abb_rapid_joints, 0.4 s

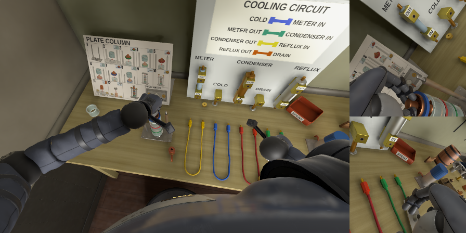R joints -47 43 4 132 -7 -91 106, 223 -446 120, 0 -7 -100, 21 -98 7, 38, tips 15 20 124, 24 73 125, 6 73 125, -10 40 66, -21 39 59. L joints 46 22 -77 112 14 -76 42, 467 -26 198, 19 11 -97, -78 62 -8, 9, tips 14 -35 124, 24 -57 125, 6 -60 125, -10 -43 56, -22 -42 51. Torso joints 859. Base. Head -15 60. Camera 115 -18 754, 49 -13 -86, -27 -96 0
T_ROB_R: MoveAbsJ [-46.7,43.3,4.1,132.0,-7.4,-91.4,106.4], vmax, fine, tool0;
T_ROB_R: g_MoveTo 37.9;
T_ROB_R: Set_thumb [15.0,20.4,124.1];
T_ROB_R: Set_index [23.5,73.2,125.4];
T_ROB_R: Set_middle [6.3,73.4,124.9];
T_ROB_R: Set_ring [-9.8,40.3,65.7];
T_ROB_R: Set_little [-21.2,39.2,59.4];
T_ROB_L: MoveAbsJ [46.3,22.1,-77.0,112.3,13.9,-75.9,41.8], vmax, fine, tool0;
T_ROB_L: g_MoveTo 8.6;
T_ROB_L: Set_thumb [13.9,-34.8,123.9];
T_ROB_L: Set_index [23.6,-57.0,124.8];
T_ROB_L: Set_middle [5.8,-60.0,124.9];
T_ROB_L: Set_ring [-9.8,-43.0,56.0];
T_ROB_L: Set_little [-22.0,-42.1,50.6];
Set_torso [858.7];
Set_base [0.0,0.0,0.0];
Set_head [-15.4,59.6];

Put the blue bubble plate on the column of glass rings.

T_ROB_R: MoveAbsJ [-54.5,39.2,17.6,124.1,0.0,-86.0,112.4], vmax, fine, tool0;
T_ROB_R: g_MoveTo 38.2;
T_ROB_R: Set_thumb [15.1,20.1,124.1];
T_ROB_R: Set_index [23.4,73.1,125.2];
T_ROB_R: Set_middle [6.2,73.2,124.9];
T_ROB_R: Set_ring [-10.4,40.4,65.9];
T_ROB_R: Set_little [-20.5,38.8,59.4];
T_ROB_L: MoveAbsJ [46.5,22.0,-76.9,112.2,14.1,-76.1,41.7], vmax, fine, tool0;
T_ROB_L: g_MoveTo 0.0;
T_ROB_L: Set_thumb [14.6,-48.9,119.0];
T_ROB_L: Set_index [21.9,-50.6,123.1];
T_ROB_L: Set_middle [6.1,-52.7,122.2];
T_ROB_L: Set_ring [-9.9,-43.2,56.0];
T_ROB_L: Set_little [-21.4,-41.7,50.9];
Set_head [-15.5,59.5];
